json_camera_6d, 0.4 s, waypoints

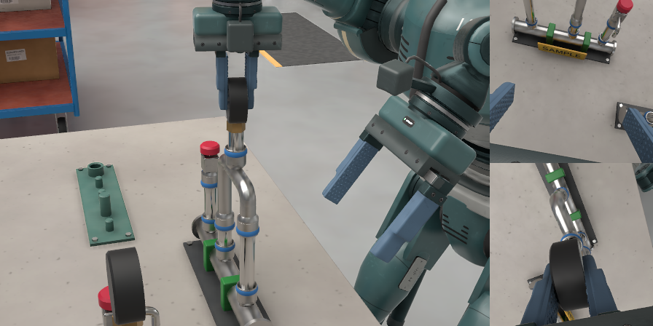R -12 -86 941, -1 91 42, 99 -4 12, 24. L 116 55 709, -58 79 19, -28 -41 87, 110. Base. Camera 669, 1 -90 -43
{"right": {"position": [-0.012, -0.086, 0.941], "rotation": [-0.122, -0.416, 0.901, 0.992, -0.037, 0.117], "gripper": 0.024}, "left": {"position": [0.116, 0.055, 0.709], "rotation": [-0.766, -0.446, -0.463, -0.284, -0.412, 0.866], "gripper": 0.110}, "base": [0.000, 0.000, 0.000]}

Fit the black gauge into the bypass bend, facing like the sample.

{"right": {"position": [-0.013, -0.060, 0.953], "rotation": [-0.291, -0.405, 0.867, 0.957, -0.117, 0.266], "gripper": 0.000}, "left": {"position": [0.115, 0.056, 0.709], "rotation": [-0.767, -0.444, -0.463, -0.284, -0.413, 0.866], "gripper": 0.110}, "base": [0.000, 0.000, 0.000]}
